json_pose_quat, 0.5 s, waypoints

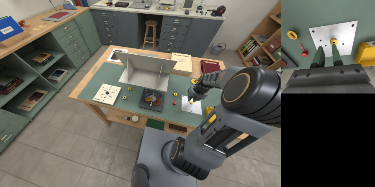R 422 -77 72, 0 -1 -100, 3 -100 1, 23. Camera 9 184 630, 55 14 -83, 25 -97 0
{"arm": {"position": [0.422, -0.077, 0.072], "rotation": [0.004, 1.000, 0.016, 0.002], "gripper": 0.023}}

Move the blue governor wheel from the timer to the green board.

{"arm": {"position": [0.402, 0.111, 0.124], "rotation": [0.001, 0.986, 0.167, 0.000]}}
